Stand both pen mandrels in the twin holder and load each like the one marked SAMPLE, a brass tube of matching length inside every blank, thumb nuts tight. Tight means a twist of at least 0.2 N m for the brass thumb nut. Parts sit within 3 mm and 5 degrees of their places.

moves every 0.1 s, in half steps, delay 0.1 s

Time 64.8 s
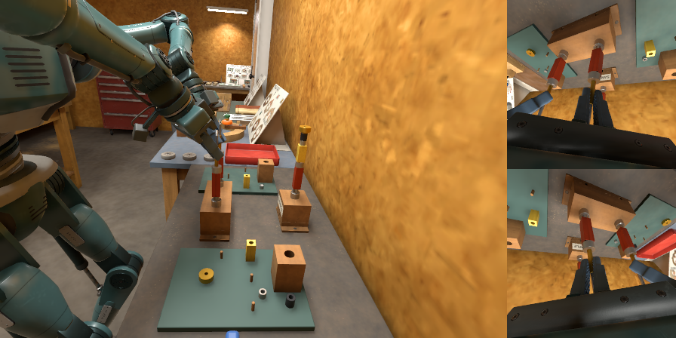C524 R484551382549580535441500581015e443485293 L482552406552580469552500586012e435484492

hold
R489492493500500500504 L488492507500500500504
R468482478 L467482520
R469488460500508498505 L466486538500492500505
R492510442500520498500 L490510557500480500500
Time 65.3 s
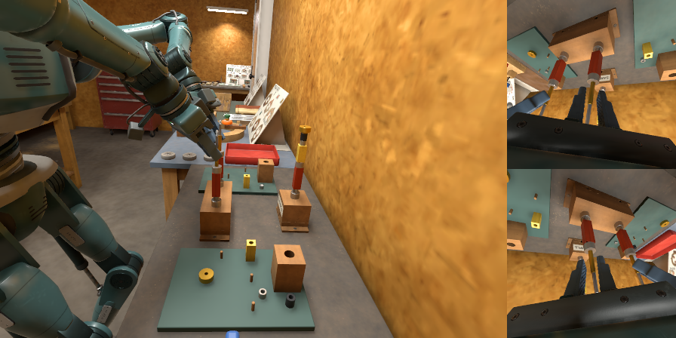C524 R480549379549580535442500581024e439484288 L477550409552580469551500586024e431483497

R526538436500528500503e486520477 L523538567500472502503
R552556438500532502500 L547556569500468502500
R564564442500534502503 L559562566500466500503
R566568441500534500500 L563568566500466500500
R563572448500534498500 L560572558500466500500
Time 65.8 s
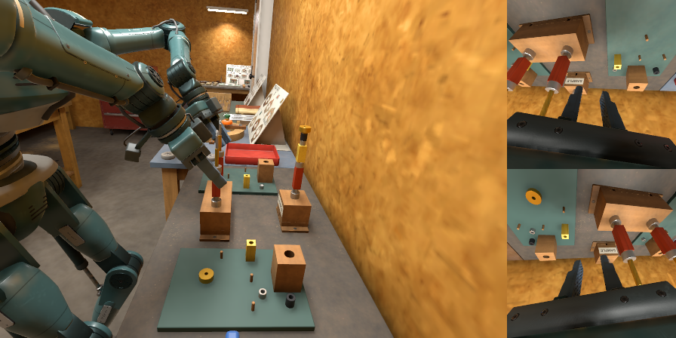C524 R490561363557580520467500594031e439492285 L487562427558580484526500597031e430492501

R557580460500534500500 L553582545500466500500
R546582473500532500500 L542584529500470500500
R531572488500526500500 L527574514500476500500e528542468
R518550497500516500503 L514550503500482500503
L506522500
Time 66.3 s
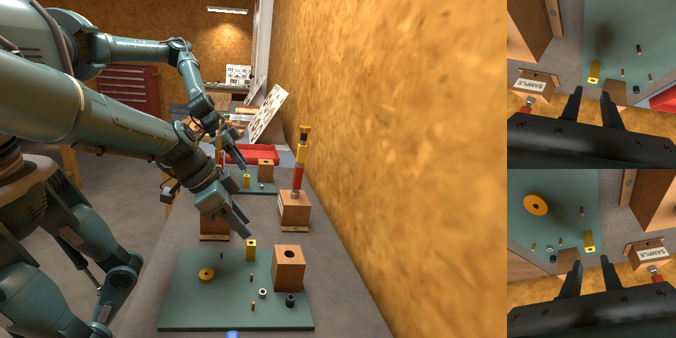C524 R502582354560580504494500600031e444504291 L498583436559580501499500600031e436504494

R502502502500502498500
R498498502
hold
hold
L500500500
